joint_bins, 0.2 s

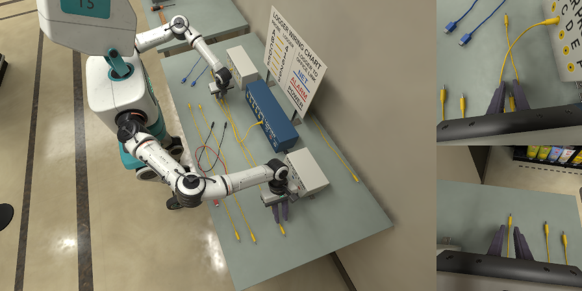R joints 104 66 -120 71 -109 79 101, 478 -656 58, -2 -50 -87, -100 4 0, 24. L joints 99 3 -118 77 -82 87 161, 473 88 16, -1 39 -92, 100 0 -1, 20. Torso joints 358. Base. Camera 246 -732 973, 10 47 -88, 94 -33 -7

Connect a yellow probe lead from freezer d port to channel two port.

128 128 128 128 128 128 128 47 128 128 128 128 128 128 128 44 128 128 128 128
